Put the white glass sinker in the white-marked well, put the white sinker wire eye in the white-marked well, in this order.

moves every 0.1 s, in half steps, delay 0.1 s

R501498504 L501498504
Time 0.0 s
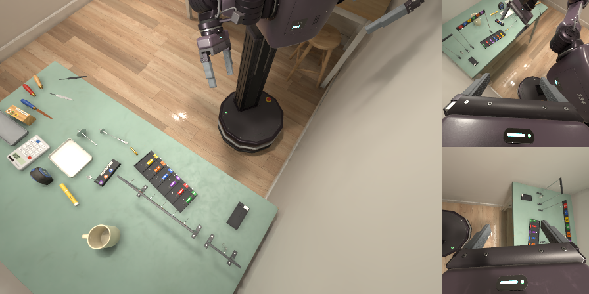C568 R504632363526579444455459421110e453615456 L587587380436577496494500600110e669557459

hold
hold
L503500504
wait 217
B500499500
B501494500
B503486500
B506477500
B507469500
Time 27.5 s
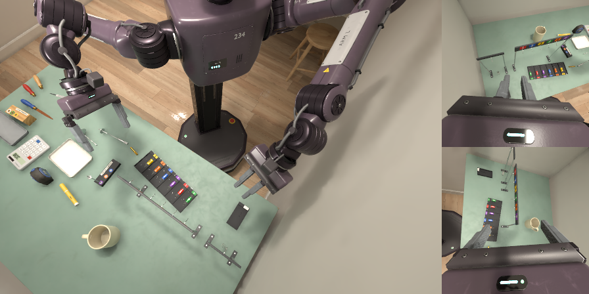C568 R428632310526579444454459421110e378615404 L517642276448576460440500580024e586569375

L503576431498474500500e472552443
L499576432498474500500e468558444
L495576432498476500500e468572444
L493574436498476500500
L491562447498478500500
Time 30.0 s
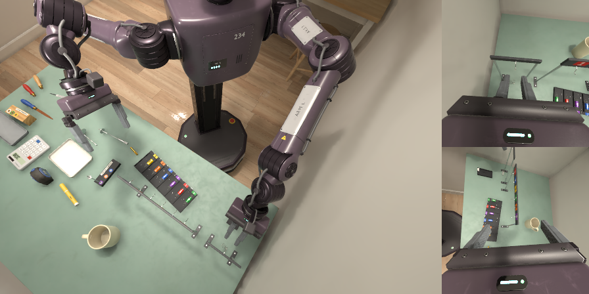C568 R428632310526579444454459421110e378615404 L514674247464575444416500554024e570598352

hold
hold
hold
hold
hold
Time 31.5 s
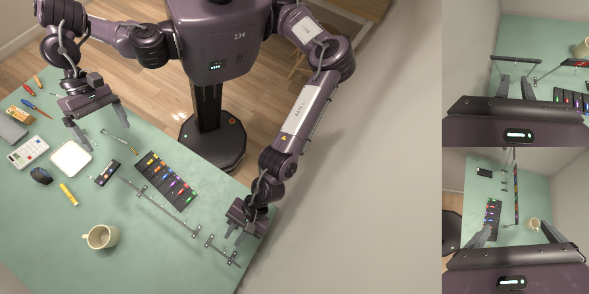C568 R428632310526579444454459421110e378615404 L514674247464575444416500554024e570598352

hold
hold
hold
hold
hold
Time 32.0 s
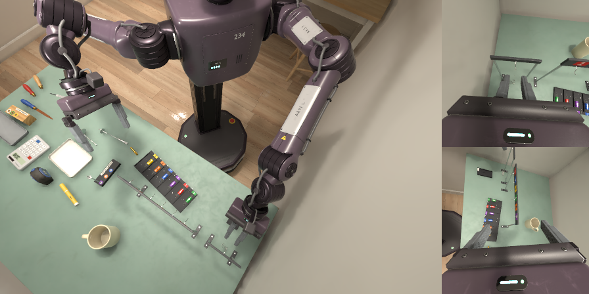C568 R428632310526579444454459421110e378615404 L514674247464575444416500554024e570598352

hold
hold
hold
hold
hold
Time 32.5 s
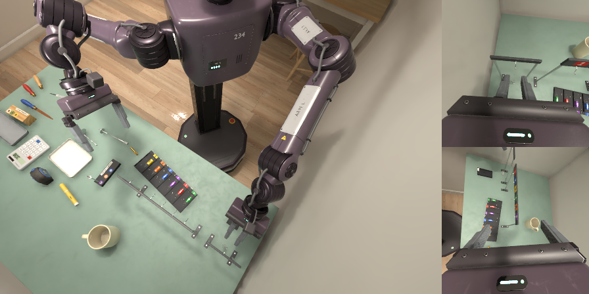C568 R428632310526579444454459421110e378615404 L514674247464575444416500554024e570598352

hold
hold
hold
hold
hold
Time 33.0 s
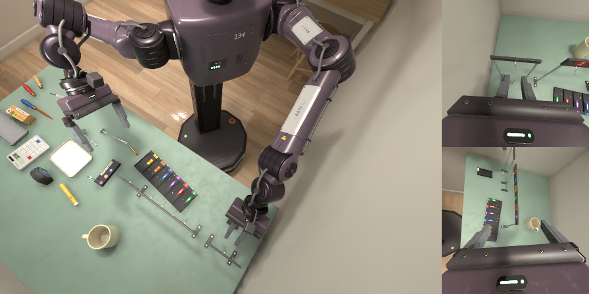C568 R428632310526579444454459421110e378615404 L514674247464575444416500554024e570598352

hold
hold
hold
hold
hold
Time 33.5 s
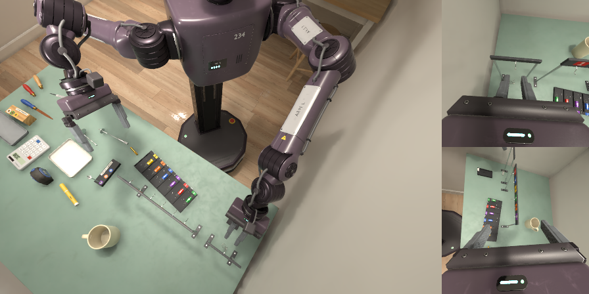C568 R428632310526579444454459421110e378615404 L514674247464575444416500554024e570598352

hold
hold
hold
hold
hold
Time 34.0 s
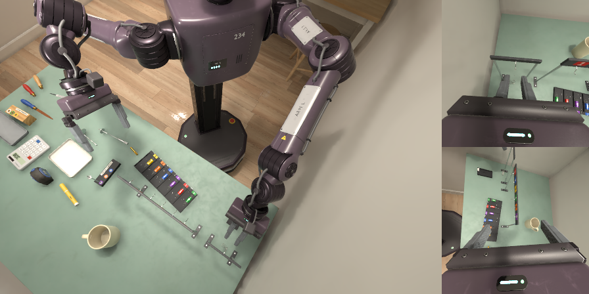C568 R428632310526579444454459421110e378615404 L514674247464575444416500554024e570598352

hold
hold
hold
hold
hold
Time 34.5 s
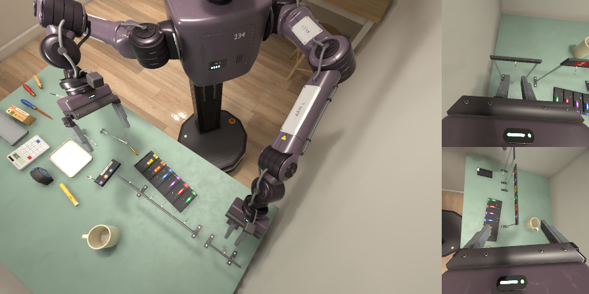C568 R428632310526579444454459421110e378615404 L514674247464575444416500554024e570598352

hold
hold
hold
hold
hold
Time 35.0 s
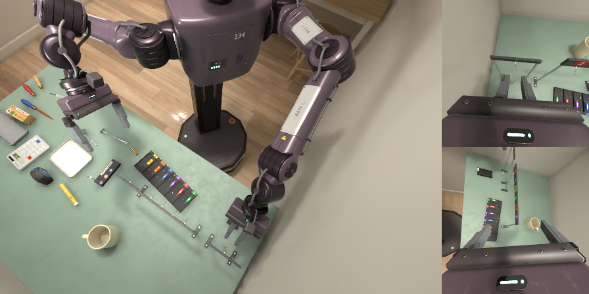C568 R428632310526579444454459421110e378615404 L514674247464575444416500554024e570598352

hold
hold
hold
hold
hold
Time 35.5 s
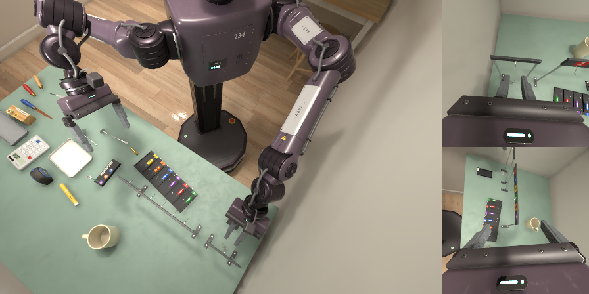C568 R428632310526579444454459421110e378615404 L514674247464575444416500554024e570598352

hold
hold
hold
hold
hold
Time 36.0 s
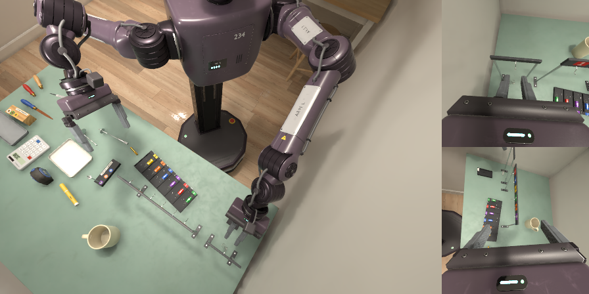C568 R428632310526579444454459421110e378615404 L514674247464575444416500554024e570598352

hold
hold
hold
hold
hold
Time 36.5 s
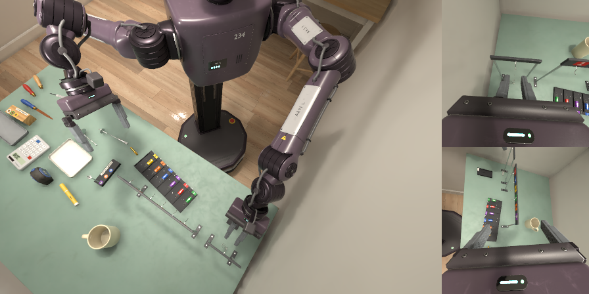C568 R428632310526579444454459421110e378615404 L514674247464575444416500554024e570598352

hold
hold
hold
hold
hold
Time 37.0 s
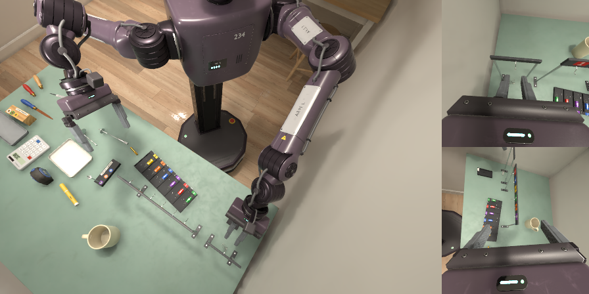C568 R428632310526579444454459421110e378615404 L514674247464575444416500554024e570598352

hold
hold
hold
hold
hold
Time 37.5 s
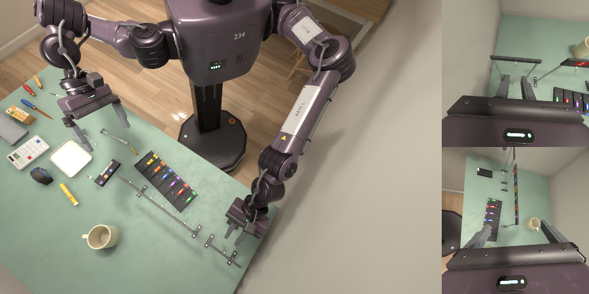C568 R428632310526579444454459421110e378615404 L514674247464575444416500554024e570598352

hold
hold
hold
hold
hold
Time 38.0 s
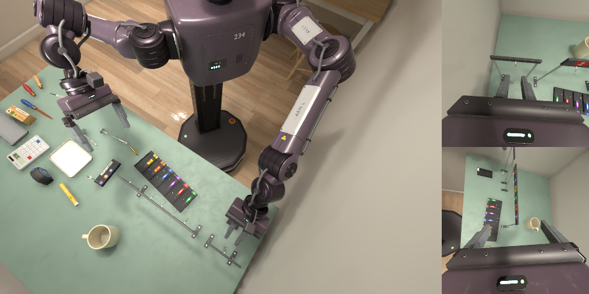C568 R428632310526579444454459421110e378615404 L514674247464575444416500554024e570598352

hold
hold
hold
hold
hold
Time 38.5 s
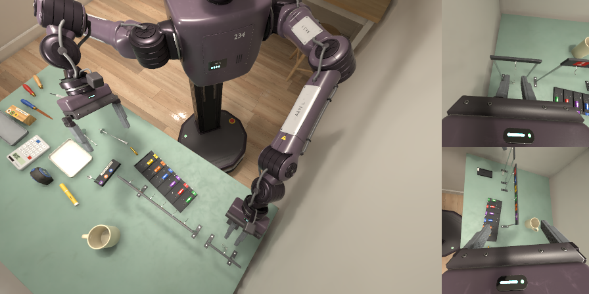C568 R428632310526579444454459421110e378615404 L514674247464575444416500554024e570598352

L498504498500500500489
L495512491
L490520485498500502500
L489524481e480542487
L490522485e478538489
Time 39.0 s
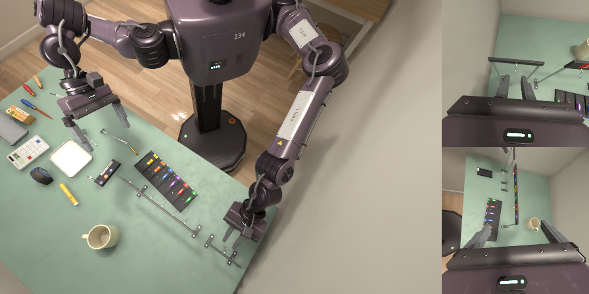C568 R428632310526579444454459421110e378615404 L512678244463574444416500555023e568601351

L494516489e477528491
L495508495e483520494
L500502498e494518497
L500502500
hold
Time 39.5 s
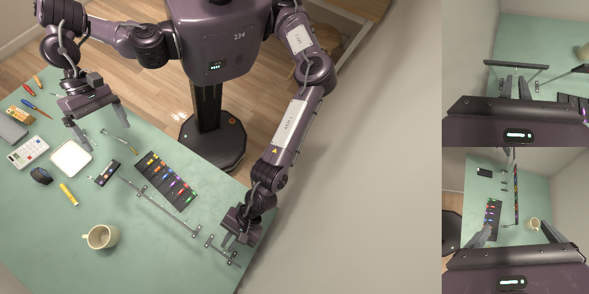C568 R428632310526579444454459421110e378615404 L510682241463574444416500555013e564608349

hold
L501498504500500500487
hold
hold
hold
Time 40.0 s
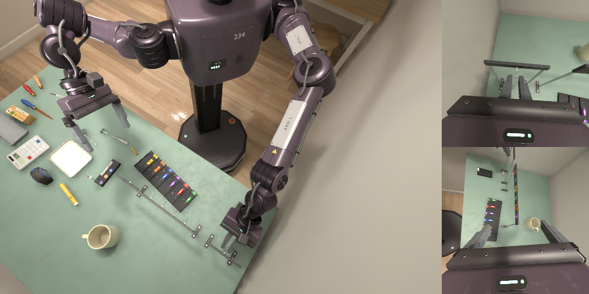C568 R428632310526579444454459421110e378615404 L510682241463574444416500554012e564609349

hold
hold
hold
hold
hold
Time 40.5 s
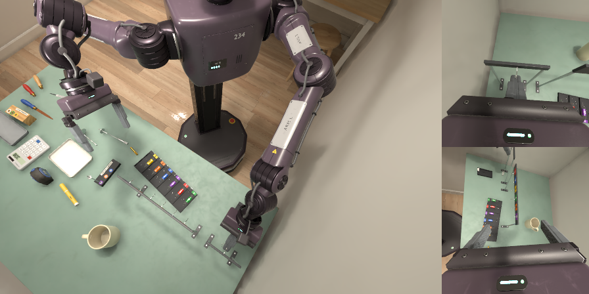C568 R428632310526579444454459421110e378615404 L510682241463574444416500554000e564608349

hold
L501496508
hold
hold
hold
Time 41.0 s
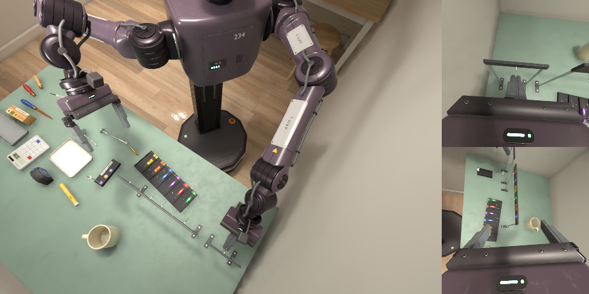C568 R428632310526579444454459421110e378615404 L510682242463574444416500554000e565608349

hold
hold
hold
hold
hold
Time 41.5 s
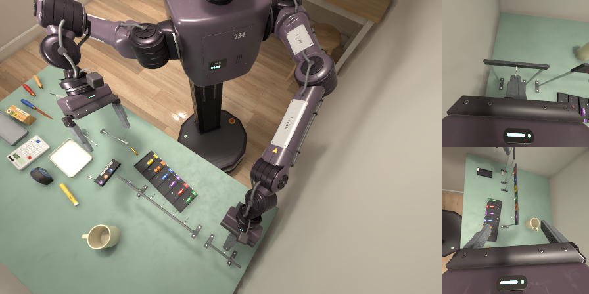C568 R428632310526579444454459421110e378615404 L510682242463574444416500554000e565608349

hold
hold
hold
hold
hold
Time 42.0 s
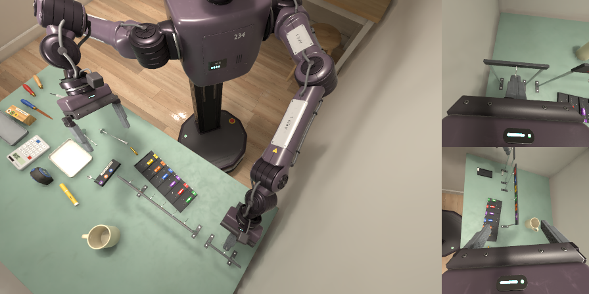C568 R428632310526579444454459421110e378615404 L510682242463574444416500554000e565608349

hold
hold
hold
hold
hold
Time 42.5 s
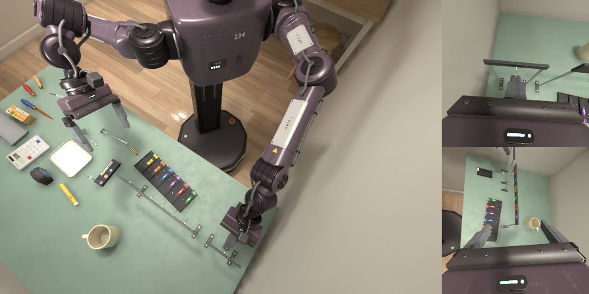C568 R428632310526579444454459421110e378615404 L510682242463574444416500554000e565608349

hold
hold
hold
hold
hold
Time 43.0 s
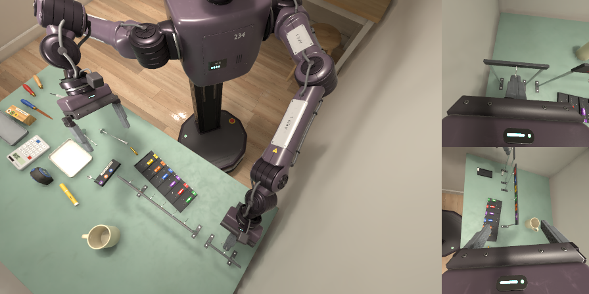C568 R428632310526579444454459421110e378615404 L510682242463574444416500554000e565608349

hold
hold
hold
hold
hold
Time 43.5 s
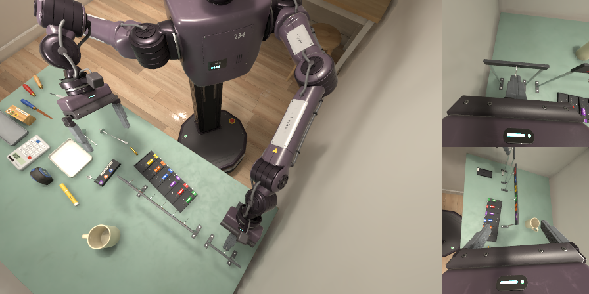C568 R428632310526579444454459421110e378615404 L510682242463574444416500554000e565608349

hold
hold
hold
hold
hold
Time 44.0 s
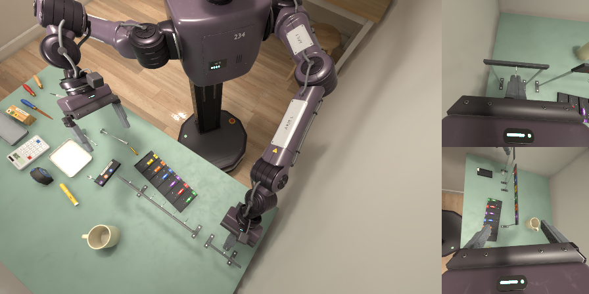C568 R428632310526579444454459421110e378615404 L510682242463574444416500554000e565608349

hold
hold
hold
hold
hold
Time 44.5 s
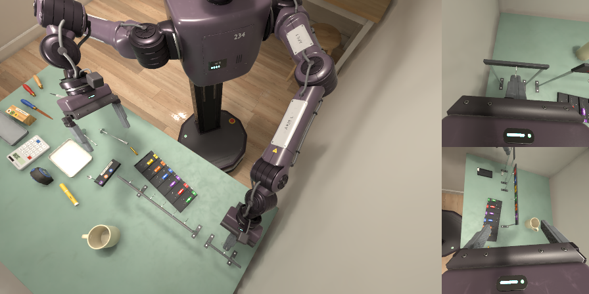C568 R428632310526579444454459421110e378615404 L510682242463574444416500554000e565608349

hold
hold
hold
hold
hold
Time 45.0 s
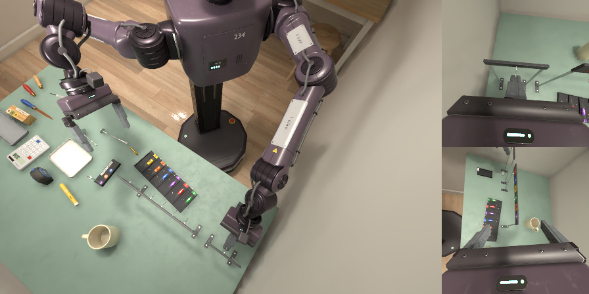C568 R428632310526579444454459421110e378615404 L510682242463574444416500554000e565608349

hold
hold
hold
hold
hold
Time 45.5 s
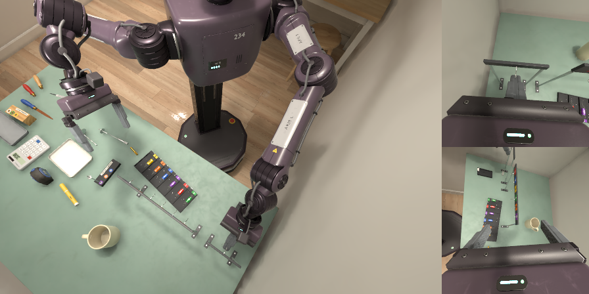C568 R428632310526579444454459421110e378615404 L510682242463574444416500554000e565608349

hold
hold
hold
hold
hold
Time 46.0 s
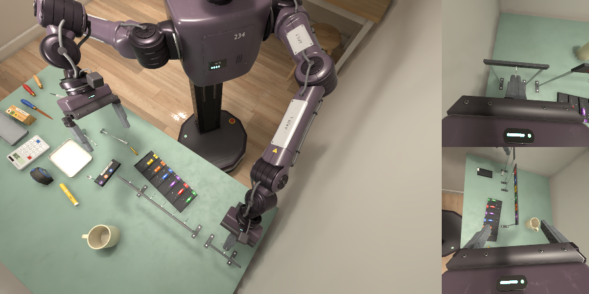C568 R428632310526579444454459421110e378615404 L510682242463574444416500554000e565608349

hold
hold
hold
hold
hold
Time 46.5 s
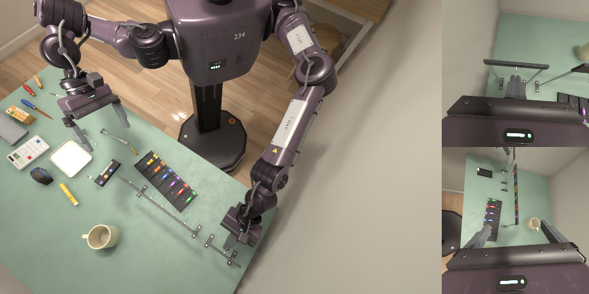C568 R428632310526579444454459421110e378615404 L510682242463574444416500554000e565608349

hold
hold
hold
hold
hold
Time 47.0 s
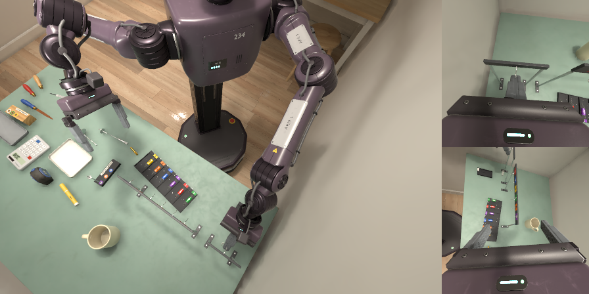C568 R428632310526579444454459421110e378615404 L510682242463574444416500554000e565608349

hold
hold
hold
hold
hold
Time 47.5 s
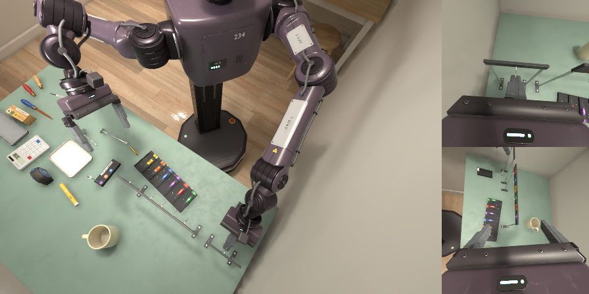C568 R428632310526579444454459421110e378615404 L510682242463574444416500554000e565608349

hold
hold
hold
hold
hold
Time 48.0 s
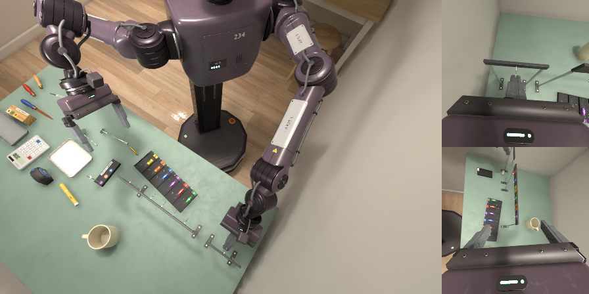C568 R428632310526579444454459421110e378615404 L510682242463574444416500554000e565608349

hold
hold
hold
hold
hold
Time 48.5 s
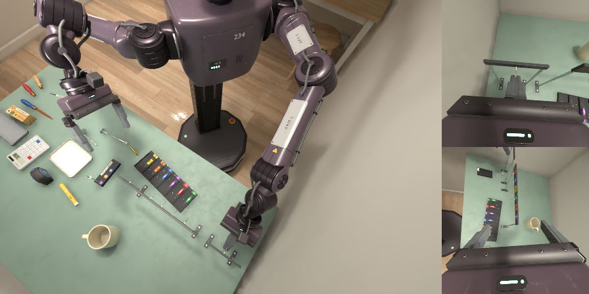C568 R428632310526579444454459421110e378615404 L510682242463574444416500554000e565608349

hold
hold
hold
hold
L503496504
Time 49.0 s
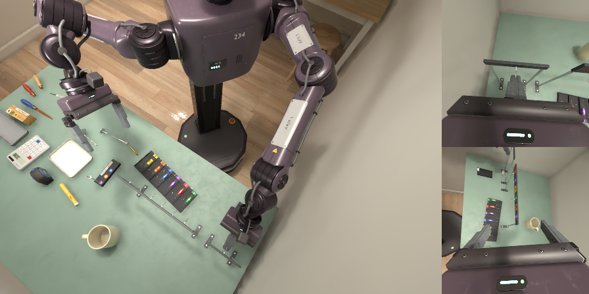C568 R428632310526579444454459421110e378615404 L510682242463574444416500554000e565608349

L503494506
L503492506
L505494507
L505494507
L503494508
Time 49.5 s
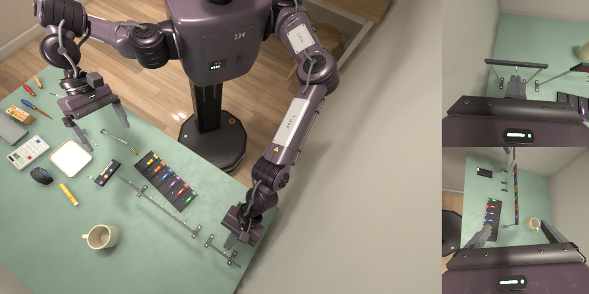C568 R428632310526579444454459421110e378615404 L511681242463574444416500554000e566607349

L503492508
L505492509
L508492513
L513492518
L518492528
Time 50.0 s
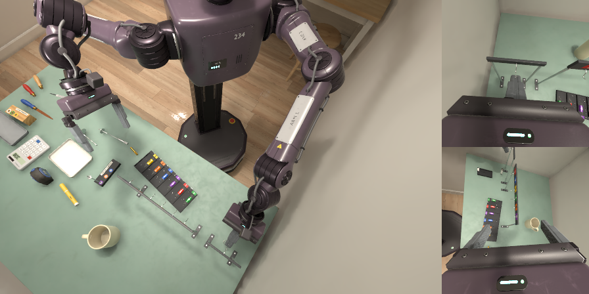C568 R428632310526579444454459421110e378615404 L512679244463574444416500554000e568605350

L523494535502500498500
L528498545
L533500552502500498500
L540504559
L543504563504500499500
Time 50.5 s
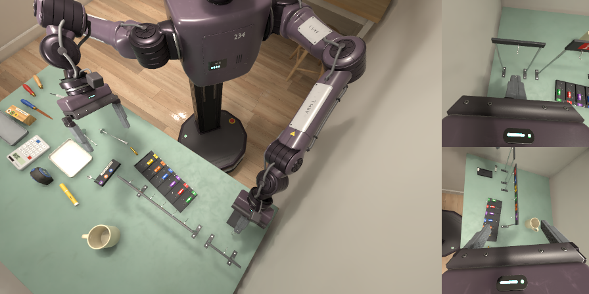C568 R428632310526579444454459421110e378615404 L520679255465575444416501554000e579600355

L543506563504500499500
L538504557502500498500
L531508548502500498500
L526508539
L520508530502500500500
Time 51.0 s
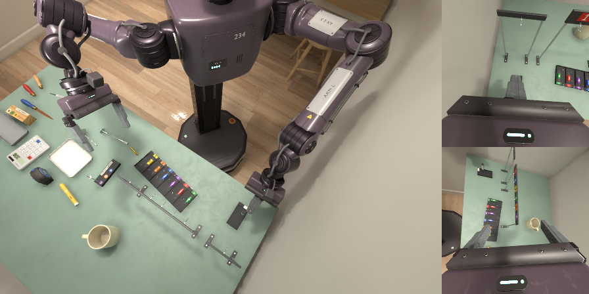C568 R428632310526579444454459421110e378615404 L530681270466577446416501554000e593595363

L513506520502500500500
L508502511
hold
L501498504
hold
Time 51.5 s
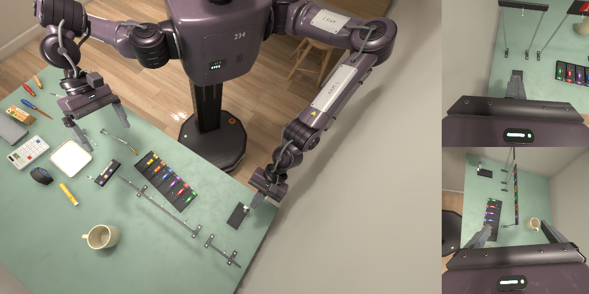C568 R428632310526579444454459421110e378615404 L532682273466577447416500554000e597595366

hold
hold
hold
hold
hold
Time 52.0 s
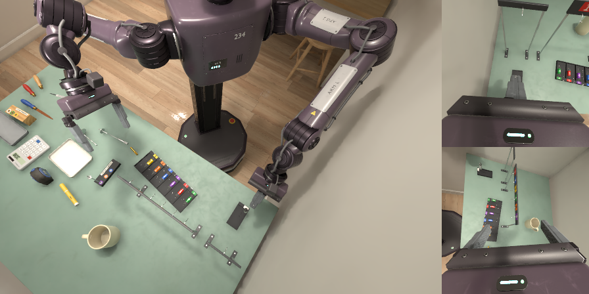C568 R428632310526579444454459421110e378615404 L532682273466577447416500554000e597595366

hold
hold
hold
hold
hold
